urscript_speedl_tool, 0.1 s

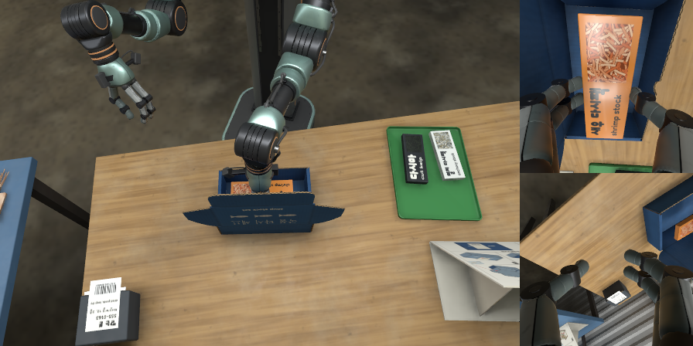R -346 695 515, 19 91 -38, 88 -32 -35, 43, tips 0 -31 145, 12 30 146, -12 29 146. L -37 806 347, 0 100 0, -1 0 100, 53, tips 0 36 145, 12 -34 146, -12 -34 147. Base. Camera 922, -5 90 44, 100 5 0

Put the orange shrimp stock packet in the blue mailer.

speedl(in_tool([0.000, 0.000, 0.000, 0.00, 0.00, 0.00]), a=5) # right
rq_move(167) # right
set_thumb([0.000, 0.000, 0.000]) # right
set_index([0.000, 0.000, 0.000]) # right
set_middle([0.000, 0.000, 0.000]) # right
speedl(in_tool([-0.015, -0.009, 0.154, 0.01, 0.02, -0.09]), a=5) # left
rq_move(178) # left
set_thumb([0.000, 0.000, 0.000]) # left
set_index([0.000, 0.000, 0.000]) # left
set_middle([0.000, 0.000, 0.000]) # left
set_base([0.000, 0.000, 0.00])
